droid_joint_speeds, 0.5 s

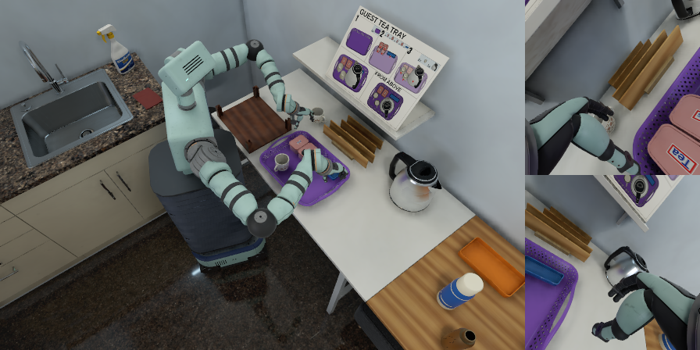R joints 51 82 -42 115 84 -76 70, 510 -322 207, 0 0 -100, 100 3 0, 47, tips 12 9 104, 18 69 105, 4 69 105. L joints 91 39 -92 103 77 -95 137, 519 67 116, 1 1 -100, -97 -25 -1, 78, tips 13 6 105, 18 -85 105, 3 -85 105. Torso joints 262. Base. Camera 148 -978 1318, 7 56 -83, 97 -24 -8

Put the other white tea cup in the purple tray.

[0.00, 0.00, 0.00, 0.00, 0.00, 0.00, 0.00, 0.42, 0.000, 0.000, 0.000, 0.000, 0.000, 0.000, 0.000, 0.000, 0.000, -0.11, 0.14, 0.11, -0.65, 0.03, 0.33, -0.56, 0.03, 0.000, 0.000, 0.000, 0.000, 0.000, 0.000, 0.000, 0.000, 0.000, 0.000, 0.000, 0.000, 0.000]
